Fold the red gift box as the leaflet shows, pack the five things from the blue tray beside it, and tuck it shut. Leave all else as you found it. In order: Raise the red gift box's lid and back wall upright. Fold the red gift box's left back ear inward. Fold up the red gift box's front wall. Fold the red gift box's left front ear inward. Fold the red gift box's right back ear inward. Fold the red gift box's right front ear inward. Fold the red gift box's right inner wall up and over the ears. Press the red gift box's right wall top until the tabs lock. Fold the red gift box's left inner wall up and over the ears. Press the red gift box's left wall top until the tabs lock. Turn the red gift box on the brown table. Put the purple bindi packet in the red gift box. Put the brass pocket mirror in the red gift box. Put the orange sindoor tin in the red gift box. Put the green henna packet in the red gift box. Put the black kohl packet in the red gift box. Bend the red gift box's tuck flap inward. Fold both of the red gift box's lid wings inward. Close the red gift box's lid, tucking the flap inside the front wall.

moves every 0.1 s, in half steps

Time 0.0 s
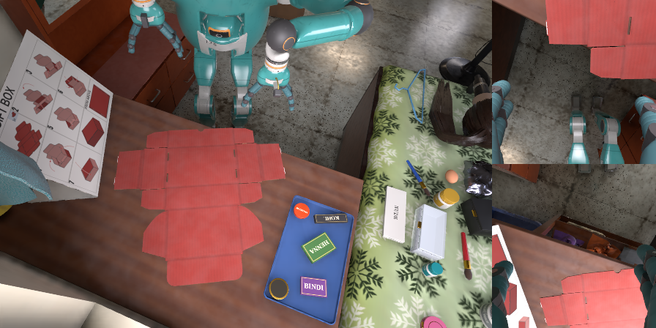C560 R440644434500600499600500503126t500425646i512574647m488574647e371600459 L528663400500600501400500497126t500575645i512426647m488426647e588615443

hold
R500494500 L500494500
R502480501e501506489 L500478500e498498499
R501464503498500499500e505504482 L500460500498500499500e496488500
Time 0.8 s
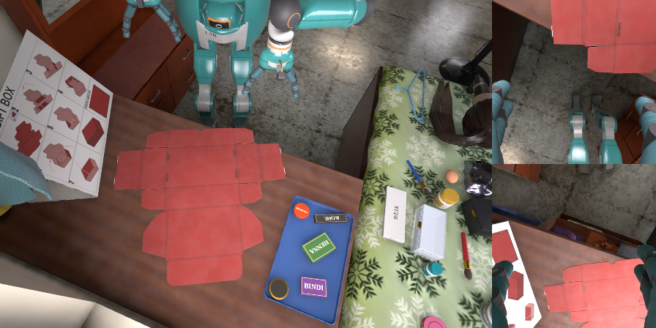C560 R440631435500600498600500503126t500425646i512574647m488574647e373597456 L528649400500600500400500497126t500575645i512426647m488426647e586608443

R501466503e504476500 L500466500e497466510
R502460501e504474500 L500458500e494462508
R500464500e504476502 L500466500e495466509
R500474500e504484502 L499476502e495474509
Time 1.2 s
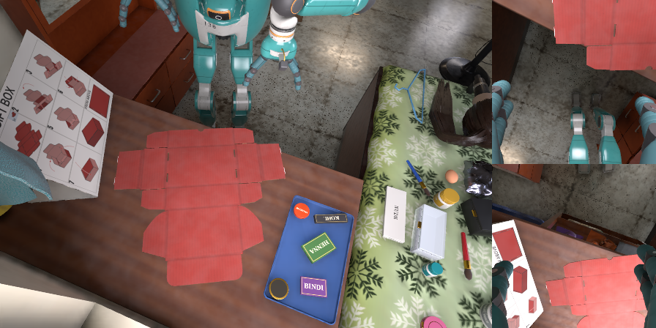C560 R440622435500600498600501503126t500425646i512574647m488574647e374591456 L529641400500600500400500497126t500575645i512426647m488426647e585600445

R501480498e504488502 L500480500e493476510
R500492496503500499500e504496500 L499494497502500501500e493482510
R499504497e503506499 L501508498e495496504
L500510500
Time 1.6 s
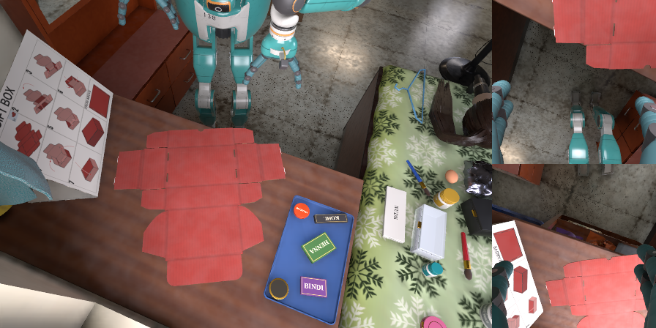C560 R440621434500600500600500503126t500425646i512574647m488574647e375591456 L528640400500600501400500497126t500575645i512426647m488426647e584597447

hold
hold
hold
hold
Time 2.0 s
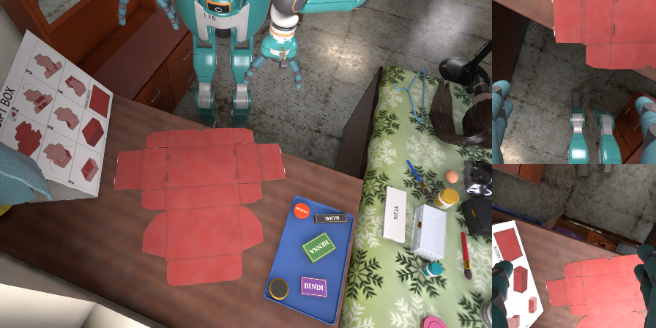C560 R440621434500600499600500503126t500425646i512574647m488574647e375591456 L528640400500600501400500497126t500575645i512426647m488426647e584597447

L496500503501500503500
L493502505504498506500
L488506510504498509500e507502504
L484508514506498514500e511500505
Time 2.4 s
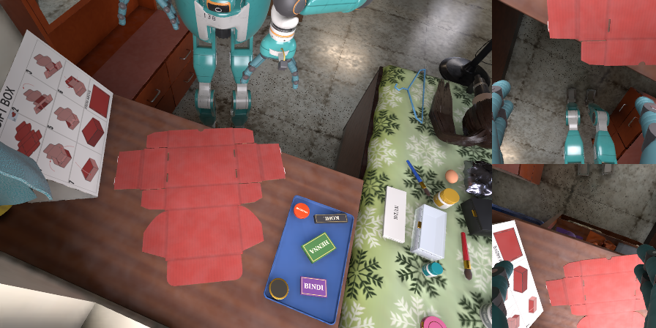C560 R440621434500600499600500503126t500425646i512574647m488574647e375591456 L526641401495600503400495496126t500575645i512426647m488426647e585598447

L478506518508496520500e514502507
L472506524511494523500e516504508
L468506528513494527500e519506512
L462502530515492532500e520506513
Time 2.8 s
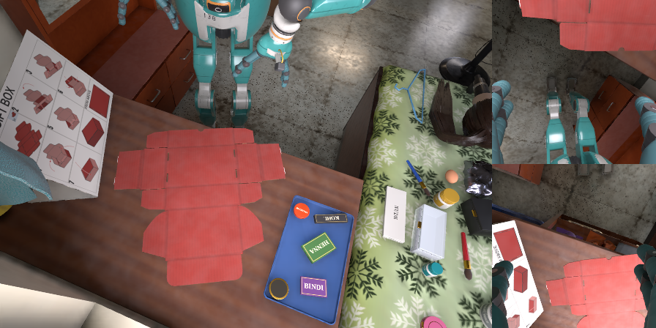C560 R440620434500600499600500503126t500425646i512574647m488574647e375591456 L519642407476596511403477490126t500575645i512426647m488426647e588599449

L459498533518488536500e524506514
L460496535521484538500e528510516
L457486536525480540500e528508519
L455478535528478541500e529508522
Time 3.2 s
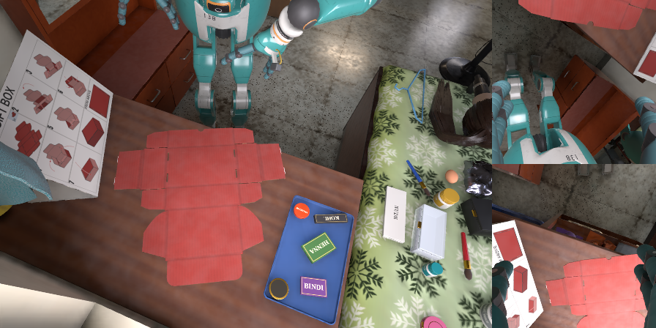C560 R440620434500600499600500503126t500425646i512574647m488574647e375591456 L509640415448583521416454472126t500575645i512426647m488426647e594600452

L457468532531474545500e529508522
L460460527535470545500e532508525
L466452519538464544500e533508528
L471446508543460544500e534508531
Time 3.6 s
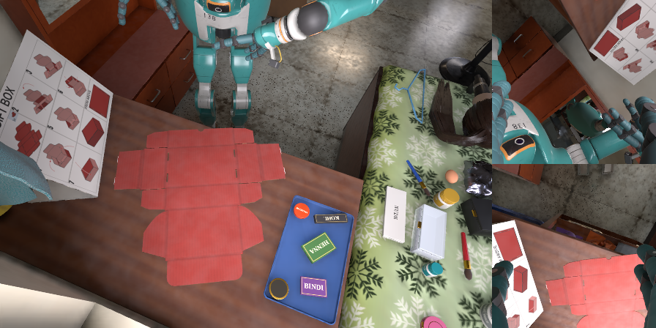C560 R440620434500600499600500503126t500425646i512574647m488574647e375591456 L500630420419555523444443439126t500575645i512426647m488426647e600602458

L479444496549456545500e532508530
L491446482552452544500e533506532
L503450468555450542500e534506535
L514456455558446541500e531504536
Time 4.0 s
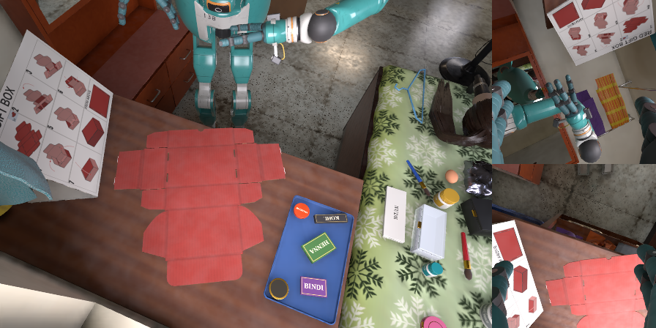C560 R440621434500600499600500503126t500425646i512574647m488574647e375591456 L499618414402520504489464407126t500575645i512426647m488426647e607602465

L522466444560444537500e527506534
L526472432558444536500e520508526
L520484425550444534500e512514515
L511494425540446527500e502520501
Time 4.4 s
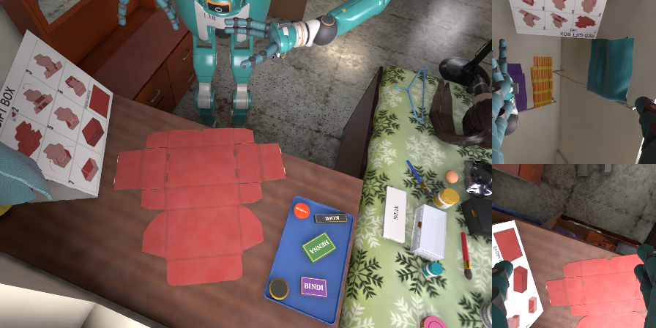C560 R440621434500600499600500503126t500425646i512574647m488574647e375591456 L503613400404503471529502404126t500575645i512426647m488426647e612604470

L500500433531452518500e492526489
L491512442529458510500
L489524452530462502500
L492538462531466496500e480532478
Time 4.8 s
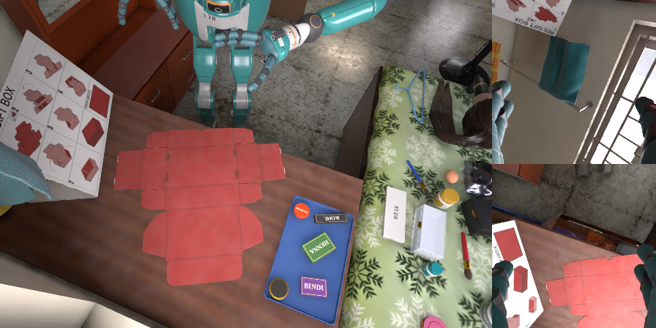C560 R440620434500600499600500503126t500425646i512574647m488574647e375591456 L502617386421508440560528425126t500575645i512426647m488426647e609609466

L501548471534470490500e483532485
L511560479539472486500e485524486
L524560483540474482500e488510489
L538566488544476480500e491502491
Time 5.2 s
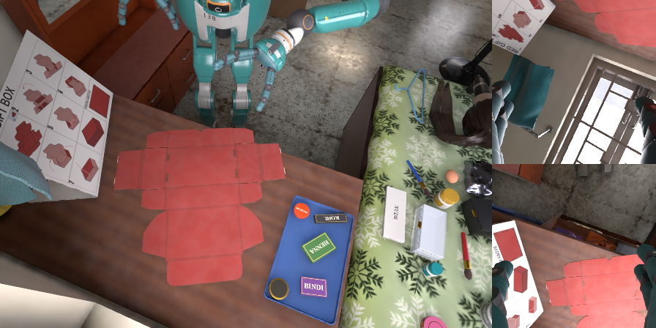C560 R440620434500600499600500503126t500425646i512574647m488574647e375591456 L506630381436536432577539449126t500575645i512426647m488426647e606615463

L548562493544476480500e495494493
L553560502544478480500e496492494
L555550510542480479500e497488496
L551544519540484478500e497488496
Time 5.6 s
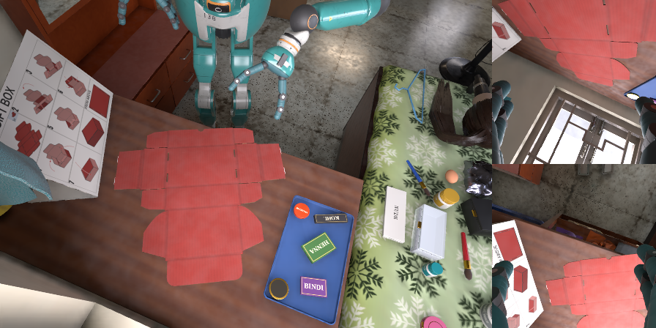C560 R440620434500600499600500503126t500425646i512574647m488574647e375591456 L518643383454565440589538474126t500575645i512426647m488426647e605613462

L547540526539486480500e497490496
L542534532536490482500e497490496
L536524534532494485500e499490497
L532520534531496487500e497492496
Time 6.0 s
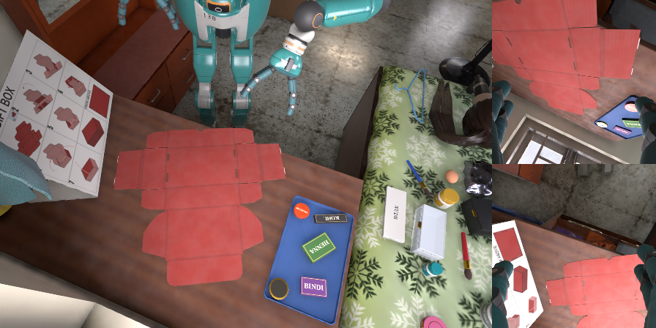C560 R440621434500600499600500503126t500425646i512574647m488574647e375591456 L527651391467584457594531489126t500575645i512426647m488426647e605611462

L526514533529496488500e497492496
L522510531523498489500e497492496
L519510528521498490500e499496497
L516504522515500492500e500496500
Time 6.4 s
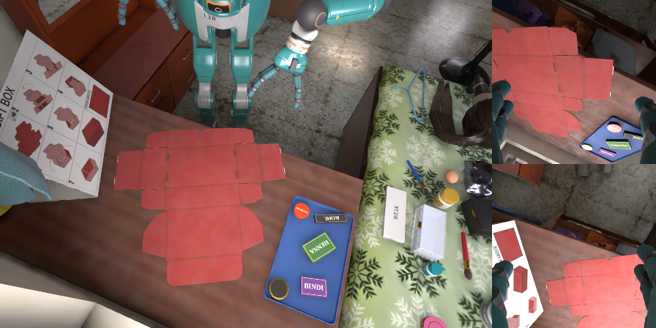C560 R440621434500600499600500503126t500425646i512574647m488574647e375591456 L532653398475592471597525496126t500575645i512426647m488426647e604610462

L510500516512500495500e498496499
L505502512508500497500
L504502506
hold
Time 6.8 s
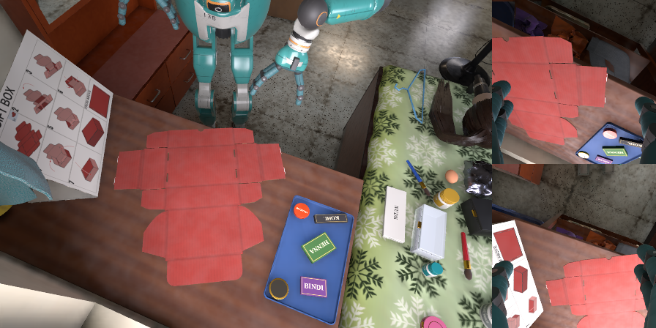C560 R440621434500600499600500503126t500425646i512574647m488574647e375591456 L534653400476594475597524497126t500575645i512426647m488426647e604609462

L500500500
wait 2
B502501500
B510505499
B523510497
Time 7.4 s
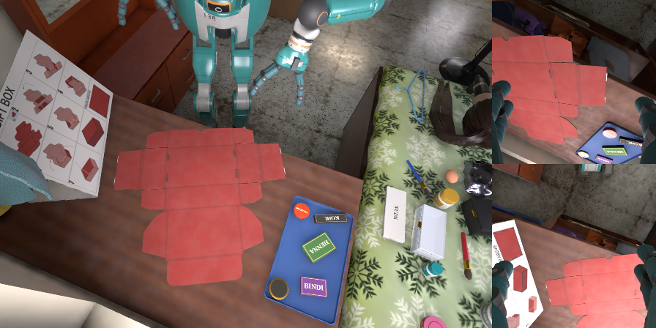C560 R440620434500600499600500503126t500425646i512574647m488574647e375591455 L534653399476594475597524496126t500575645i512426647m488426647e605609460

B536516495
L505506491503500499500 B546521493
B552524492
B554524492
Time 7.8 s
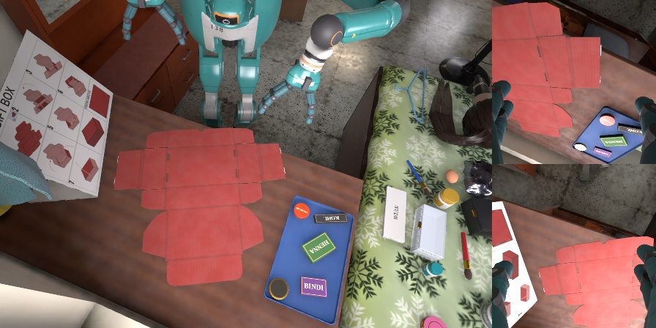C560 R448621415500600499600500501126t500425646i512574647m488574647e383591439 L541653379476594476597523495126t500575645i512426647m488426647e612609439

B551523493
B545520494
B535516495
B523510497
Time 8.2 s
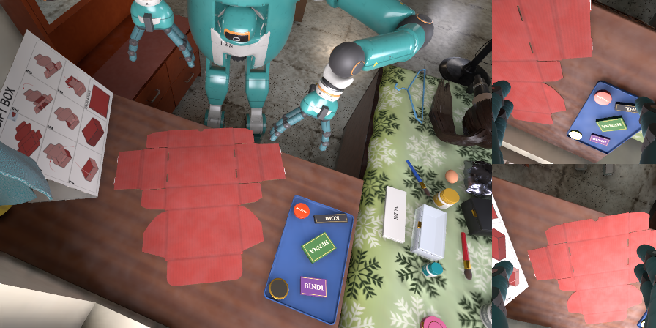C560 R455621396500600500600500499126t500425646i512574647m488574647e390591421 L548654358476594477597523493126t500575645i512426647m488426647e620609417

B510504499
hold
hold
hold
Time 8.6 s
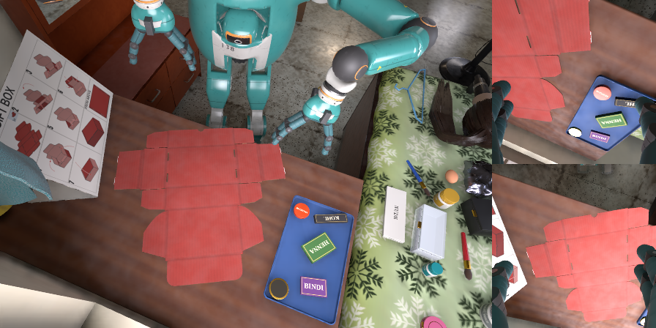C560 R456620394500600499600500499126t500425646i512574647m488574647e391591419 L548653356476594477597523493126t500575645i512426647m488426647e621609414

hold
hold
hold
hold
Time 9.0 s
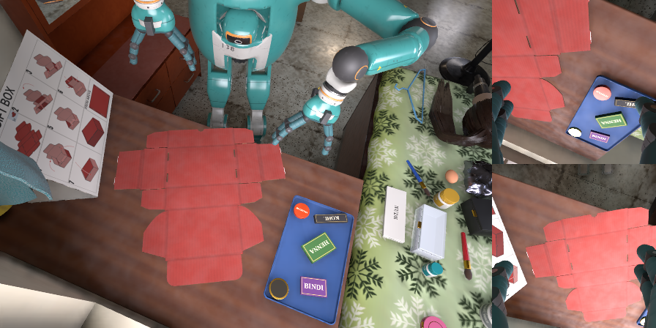C560 R456621394500600499600500499126t500425646i512574647m488574647e391591419 L548653356476594477597523493126t500575645i512426647m488426647e621609414

hold
hold
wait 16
R499514484496498498500t500507500i500493500m500493500e498498504 L488508492498498499500t500492500i500508500m500508500
R500532464493498496500t500512500i500488500m500488500e494496508 L473516482496498500500t500488500i500512500m500512500
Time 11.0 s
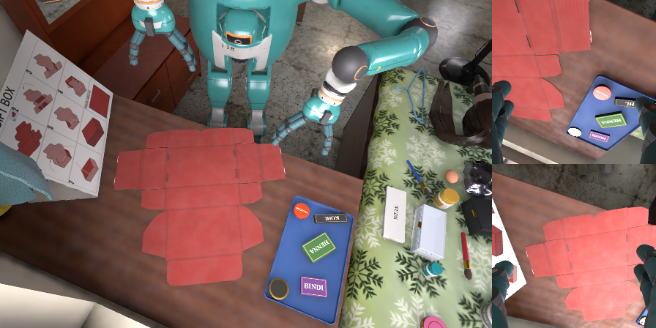C560 R456622393500600498600500499126t500427646i512572647m488572647e391591419 L547654355476594476597523493126t500573646i512428647m488428647e620609414

R499548444489496495500t500511500i500489500m500489500e493494510 L455528470492496498500t500489500i500511500m500511500
R500558430486494493500t500509499i500490499m500490499e492508507 L440536463490494497500t500492500i500511500m500511500
R501564424484494492500t500507500i500489500m500489500 L433540459489494499500t500493500i500511500m500511500
R501566422484494492500t500506500i500489500m500489500 L434540458489494499500t500494500i500511500m500511500
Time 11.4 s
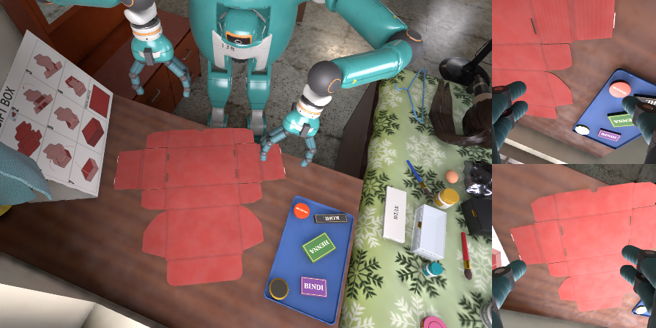C560 R456633378505599490600495503099t500441646i512556647m488556647e390593420 L535661348478593470598522495099t500560646i512444647m488444647e610614407

R501566422483494494500t500506500i500495500m500495500 L434540458487494498500t500494500i500509500m500509500
R501566422483494494500t500506500i500496500m500496500 L434540458487494498500t500494500i500504500m500504500
R501566422484494492500t500507500i500496500m500496500 L433540459487494498500t500493500i500503500m500503500
R501566424484494492500t500500501 L434540458487494498500t500499500i500503500m500503500
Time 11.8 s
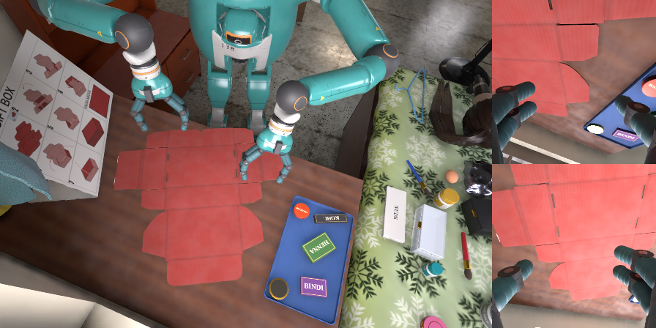C560 R457648361511597479599490508084t500448646i512549647m488549647e391602418 L521670338481590461598519498083t500552646i512452647m488452647e596620400

R501566424482494491500t500512500i500487499m500487499 L434540458489494499500t500489500i500513499m500513499
R503566423482494491500t500503500i500499500m500499500 L439540462489494499500t500497500i500501500m500501500
R503566423483494494500t500502499i500499500m500499500 L450540470489496499500t500488499i500506500m500506500
R501566422483496494500i500505500m500505500 L468542479494496499500t500502499i500494500m500494500
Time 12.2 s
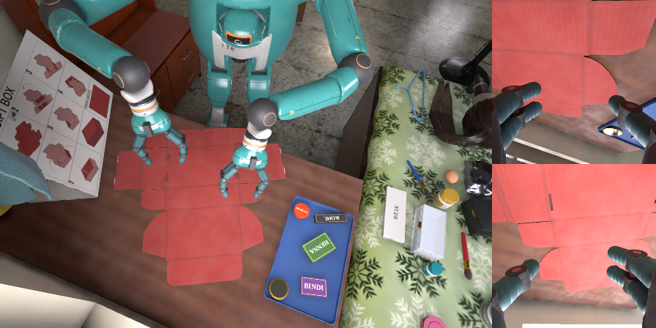C560 R457662344518593469598486513074t500453646i512544647m488544647e394611415 L508679330484587454598518500070t500545646i512458647m488458647e581625397

R501566422484496492500 L486542488
R502566425484494492500 L495540497497500501500
R503564432485494495500 L500530500
R502560443487496495500 L500520500
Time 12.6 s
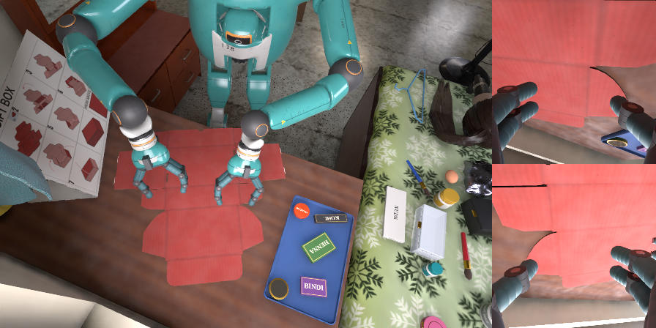C560 R457676328524589460597483519077t500452646i512547646m488547646e400621412 L506687328484586452598518501077t500547645i512453647m488453647e577630398

R502554465491498495500 L502510501
R501550489
R501538498
R500528500 L500500500
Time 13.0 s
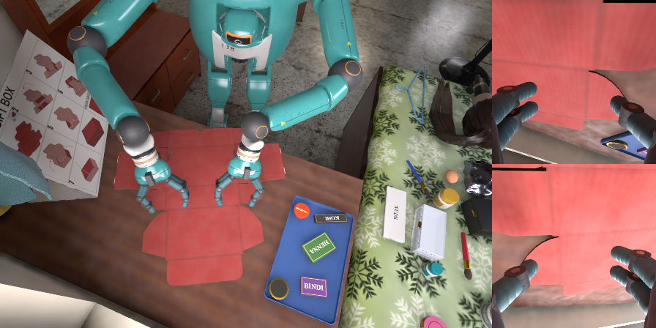C560 R458686323526587457596481520077t500452646i512547646m488547646e403627411 L506688329484586452598518501077t500548645i512453647m488453647e577630398

hold
R500504500
hold
hold
R500502500 L500502500
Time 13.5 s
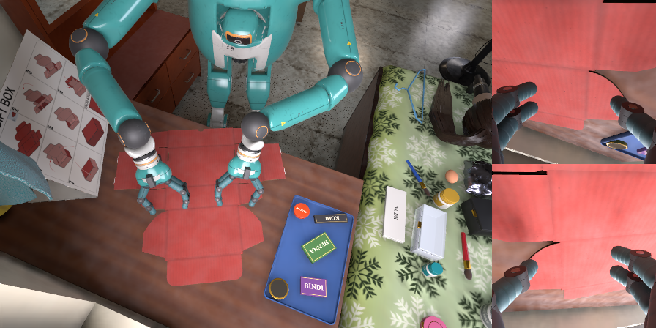C560 R458688323526586457596481520077t500452646i512547646m488547646e403628412 L506688329484586452598518501077t500548645i512453647m488453647e577630398

R500508500 L500506500
R498512499 L502510501
R497512501 L502512501
R499510502 L502512501
